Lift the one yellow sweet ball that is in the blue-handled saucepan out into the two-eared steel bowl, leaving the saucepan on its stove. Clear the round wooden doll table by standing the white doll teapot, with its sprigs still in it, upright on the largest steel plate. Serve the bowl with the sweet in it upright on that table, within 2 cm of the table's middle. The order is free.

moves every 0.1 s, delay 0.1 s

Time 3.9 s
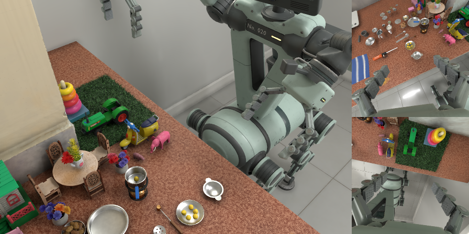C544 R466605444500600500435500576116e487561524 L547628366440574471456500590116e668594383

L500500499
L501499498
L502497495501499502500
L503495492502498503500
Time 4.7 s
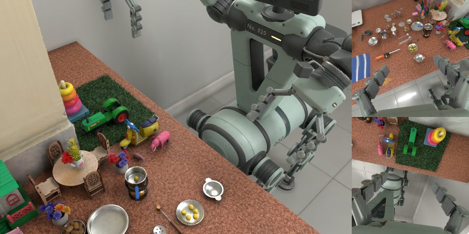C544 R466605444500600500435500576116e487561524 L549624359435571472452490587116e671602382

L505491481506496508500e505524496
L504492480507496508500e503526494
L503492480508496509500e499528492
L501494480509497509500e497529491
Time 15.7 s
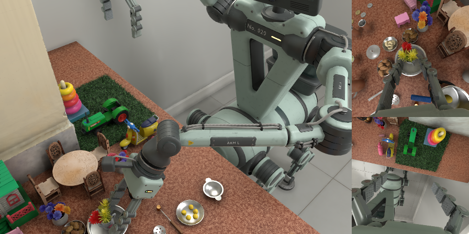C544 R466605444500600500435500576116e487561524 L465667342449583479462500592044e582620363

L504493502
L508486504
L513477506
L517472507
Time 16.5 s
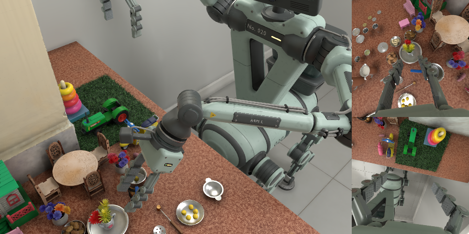C544 R466605444500600500435500576116e487561524 L476650346448583478461500592044e591613360

L504493502
hold
hold
hold
L500500502501498498467e495494502
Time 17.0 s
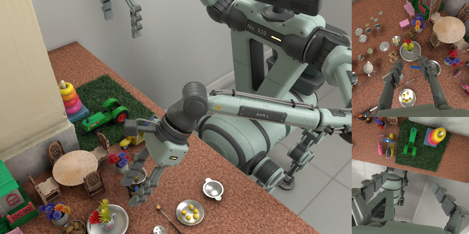C544 R466605444500600500435500576116e487561524 L477647347448583479462500592044e593612360

L500499505502495495500
L499497508504492492500
L500497510506490489500
L500496511506490488500
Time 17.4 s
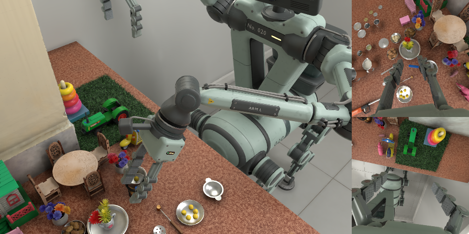C544 R466605444500600500435500576116e487561524 L477647349456587478455500589037e588609362

L500496512507489489500
L499498512508489489500
L499501512508489489500
L500503512508489489500
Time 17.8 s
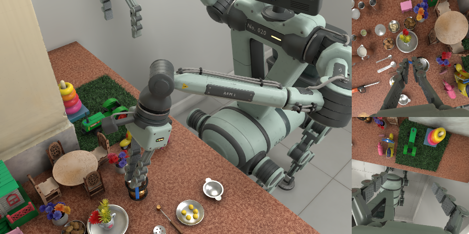C544 R466605444500600500435500576116e487561524 L477645355478596484439499579011e572604370

L500505512508489490500
L500506512509489491500
L500505511508490492500
L499503508506493494500
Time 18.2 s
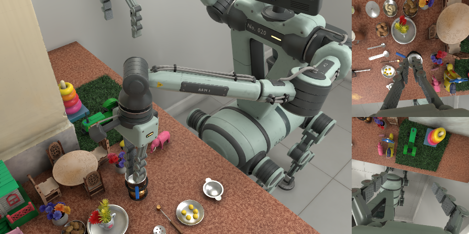C544 R466605444500600500435500576116e487561524 L478647360495600495427500568011e562605377

L499503506504495496500
hold
hold
L500500500500500500500
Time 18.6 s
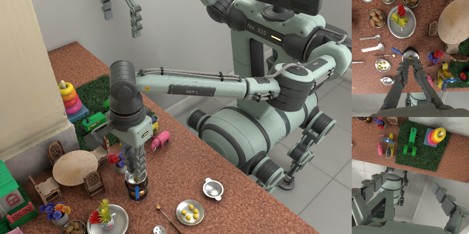C544 R466605444500600500435500576116e487561524 L477648362500600500423500563011e559605380

hold
L500500500
hold
L500504500
L499508500
L499511500
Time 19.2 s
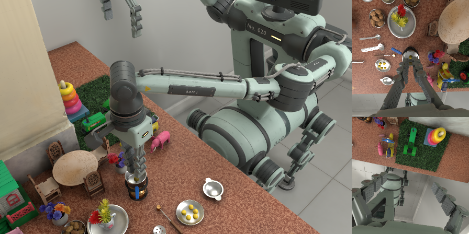C544 R466605444500600500435500576116e487561524 L477650362500600500423500563011e559606379

L500511500e502501498
L500511500
L500509500
L500506500
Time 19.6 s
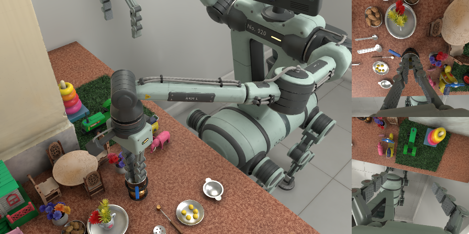C544 R466605444500600500435500576116e487561524 L477654362500600500423500563011e559608379

hold
hold
L500500500501500500497
hold
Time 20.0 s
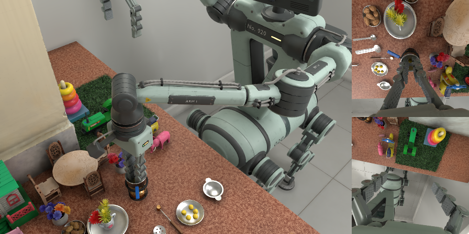C544 R466605444500600500435500576116e487561524 L477655362500600500423500563011e560608378

L500500500500500500500
hold
hold
hold
L500492500
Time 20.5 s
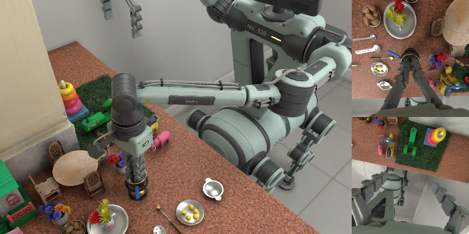C544 R466605444500600500435500576116e487561524 L477655362500600500423500563007e560608378

L500484500
L500478500
L503477500500499500500
L517481500500495500500
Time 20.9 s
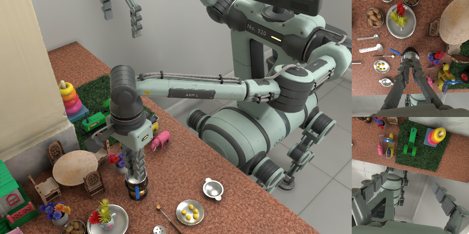C544 R466605444500600500435500576116e487561524 L477648362500600500422500563007e559604380

L533487500500491500500
L544496500500488500500
L550503501500486500500e554499470
L552507500501485499500e554501475
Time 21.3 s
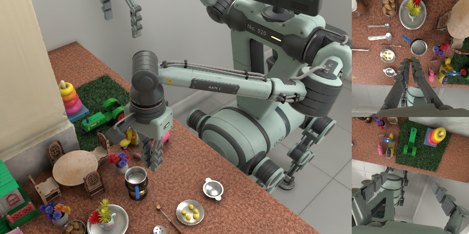C544 R466605444500600500435500576116e487561524 L492644362499600499414500551007e578603368

L552508500501484499500e552503480
L551510501501485499500
L548513501501486499500
L537523501501489499500
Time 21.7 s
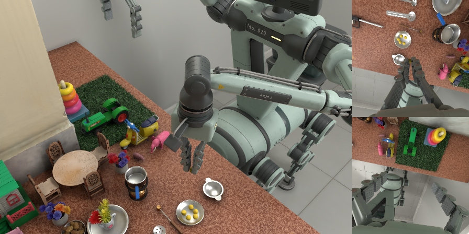C544 R466605444500600500435500576116e487561524 L512647362499600499406500533007e596604361

L524531501502493499500
L512529500
L504521500
L501511500
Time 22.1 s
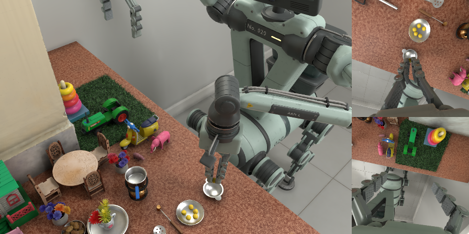C544 R466605443500600500435500576116e487561524 L524659362500600500402500522007e608611358

L500504500
hold
hold
L499507501500499500500
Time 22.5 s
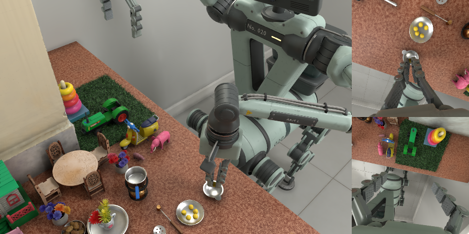C544 R466605444500600500435500576116e487561524 L524661362500600500402500522007e608612358

L499513501
L500514500
L500511500
L500506500
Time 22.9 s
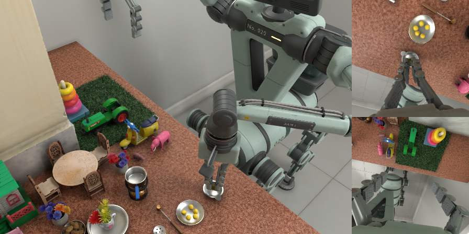C544 R466605443500600500435500576116e487561524 L524665362500600500402500521006e608613357

hold
hold
L500500500
L500500500500500500507
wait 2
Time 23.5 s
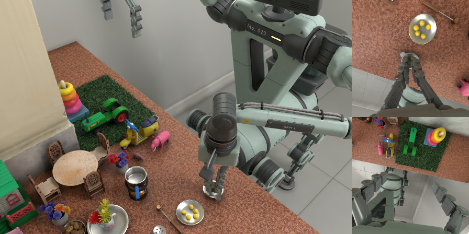C544 R466605444500600500435500576116e487561524 L523667362500600500402500521006e608614357

hold
hold
hold
L500499500499500500500
L500495500498500500500e500493501
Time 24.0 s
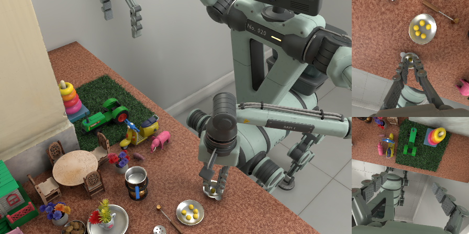C544 R466605444500600500435500576116e487561524 L523667362500600500402500521014e608614357

L500490501497500501500
L500492503493500502500
L501497503488500502500
L501500504486500502500
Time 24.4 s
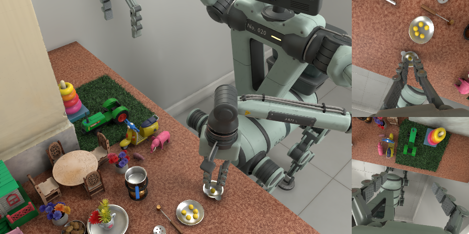C544 R466605444500600500435500576116e487561524 L524664363498600492402500521014e609611358

L501499505485500503500
L501499504484500503500
L501499504485500503500
L501499504486500503500
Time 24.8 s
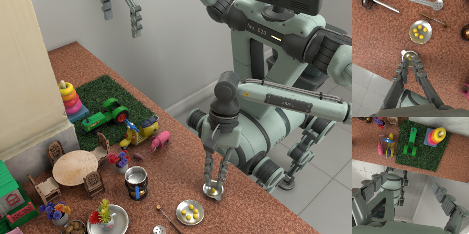C544 R466605444500600500435500576116e487561524 L524664365494596471402500521014e609609358

L501499504487500503500
L500499503490500502500
L500500502494500501500
hold
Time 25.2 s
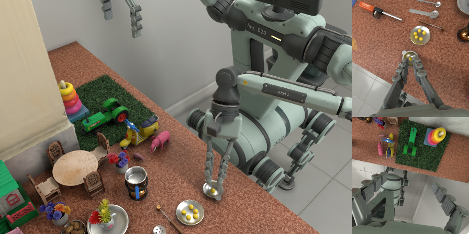C544 R466605444500600500435500576116e487561524 L524663366489587452402500521014e607608358

hold
L500500500
hold
L500500500500500500540
L500500500500500500540
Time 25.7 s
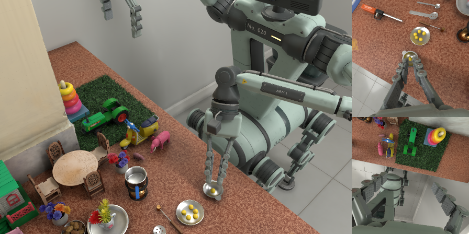C544 R466605444500600500435500576116e487561524 L524663367489587451402500521014e607608358

L500500500500500500540
L500500500500500500540
L500500500500500500540
L500500500500500500533
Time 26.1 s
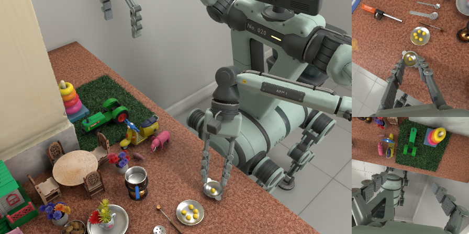C544 R466605444500600500435500576116e487561524 L524663367489587451402500521047e607608358

hold
hold
L500501500
L500505498
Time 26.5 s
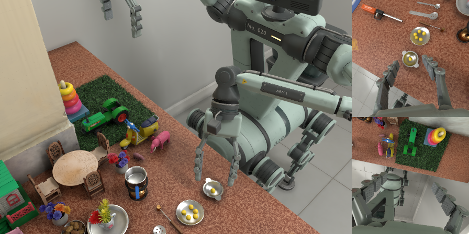C544 R466605444500600500435500576116e487561524 L524663367489587451402500521066e607608358

L499509495
L499511494e501501500
L499509496
L500504498
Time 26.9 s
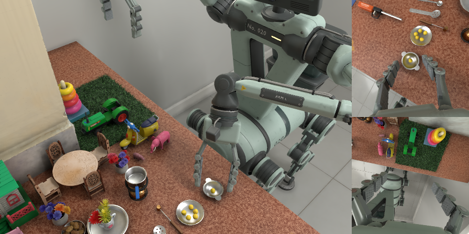C544 R466605444500600500435500576116e487561524 L524667365489587451402500521066e607609358

L500501499
hold
hold
L500500500499500500460
L500500500499500500460
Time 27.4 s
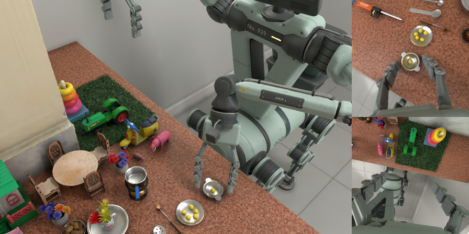C544 R466605444500600500435500576116e487561524 L524668364489586451402500521066e608609358

L500500500500500500460
hold
L500500500500500500460
L500500500500500500460
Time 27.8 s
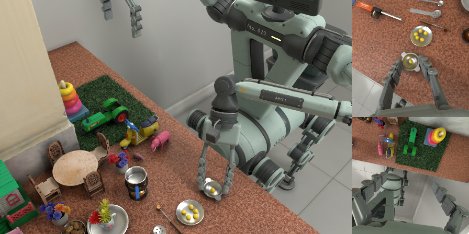C544 R466605444500600500435500576116e487561524 L524668364489586451402500521046e607609358

L500500500500501500490
L500500500500500500490
L500500500500500500490
hold
hold
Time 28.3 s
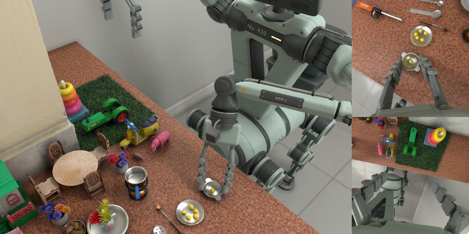C544 R466605444500600500435500576116e487561524 L524668364489586451402500521045e608609358

hold
hold
L500492500
L500482500
L500471500
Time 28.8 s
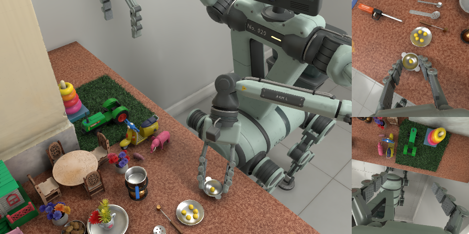C544 R466605444500600500435500576116e487561524 L524664364489586451402500522045e608608358

L499463500
L493456501500502499500
L486456502500504499500e491479507
L474463502500508500500e485482507
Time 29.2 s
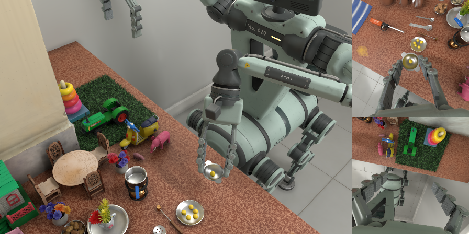C544 R466605444500600500435500576116e487561524 L522648365489587452403500524045e607603360

L463472503499513500500e478487507
L455484504499516500500e473493507
L450494505500517501500e471498507
L448500505500518501500
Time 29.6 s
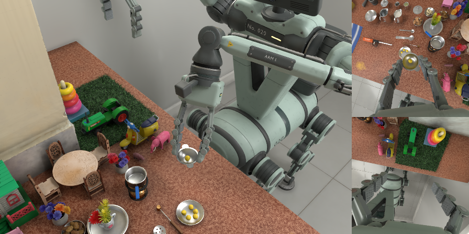C544 R466605444500600500435500576116e487561524 L502638367479587456411501545045e594597364

L448501504499518501500
L448501504499518502500
L448501505500518502500
L448501505500518501500e470505512
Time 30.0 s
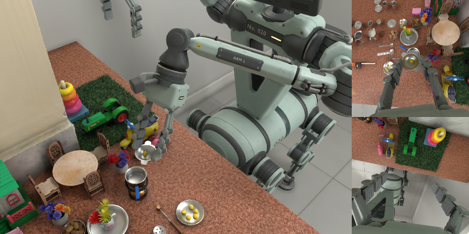C544 R466605444500600500435500576116e487561524 L479638369467587463426501567045e580599368

L448502505499518501500e468505514
L448502505499518501500e467508516
L449502505500518501500e466509519
L449503505500518502500
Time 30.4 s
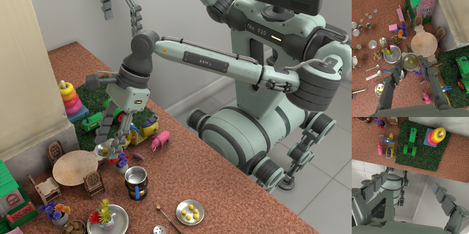C544 R466605443500600500435500576116e487561524 L459638371460587472444501583045e568601374

L452506504499516502500
L465517503499512501500
L480525501499507501500
L491525499
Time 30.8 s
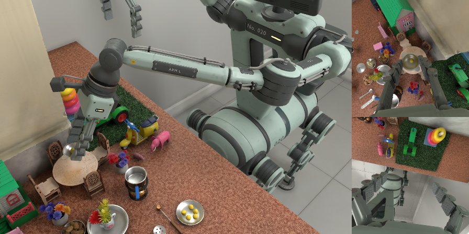C544 R466605444500600500435500576116e487561524 L441645373454587482464500593045e553608385

L497518500
L500509500
hold
hold
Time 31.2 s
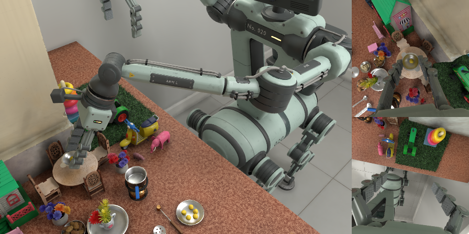C544 R466605444500600500435500576116e487561524 L440649373454587482464501593045e553610384

hold
L500508500
L500515500
L500514500500501501500
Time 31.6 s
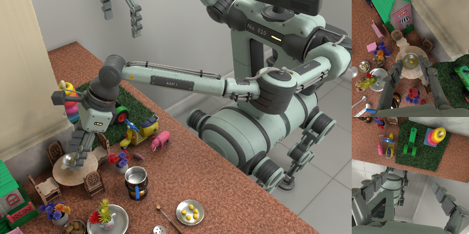C544 R466605444500600500435500576116e487561524 L440653373454587482464501593045e553612383

L500508500e502500497
L500504500e502498499
Le499501500
hold
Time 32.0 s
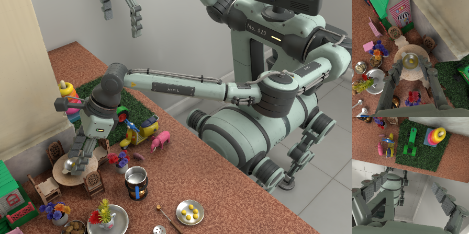C544 R466605444500600500435500576116e487561524 L440655373453586482465500594045e554612383

hold
L500500500500500500515
hold
hold
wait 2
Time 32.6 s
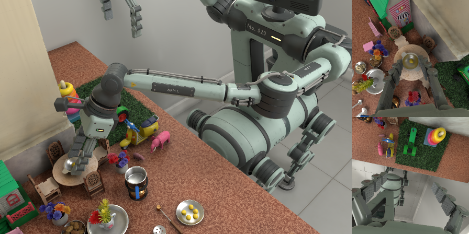C544 R466605444500600500435500576116e487561524 L440655373453586482465500594051e554613383

hold
L501499500
L505491502
L510482504
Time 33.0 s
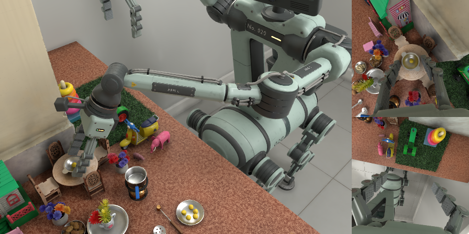C544 R466605443500600500435500576116e487561524 L441654374453586482465500594060e554612382

L515471506
L519465508
L526465510e519478490
L532469512e526479487
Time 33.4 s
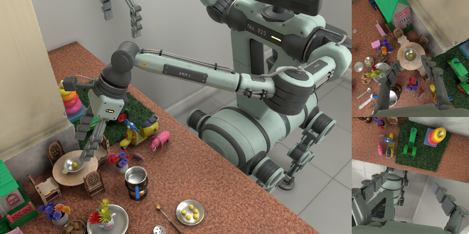C544 R466605444500600500435500576116e487561524 L448641376452586482465500594060e559607379

L537475514e527483486
L538482515
L531489512
L521493508
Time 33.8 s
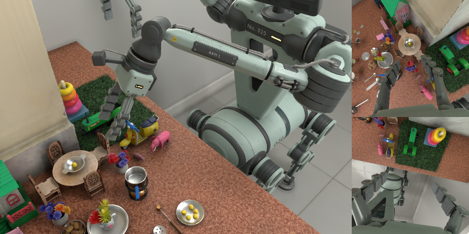C544 R466605444500600500435500576116e487561524 L465631383452586482465500594060e574599371

L509497505
L503500502
hold
hold
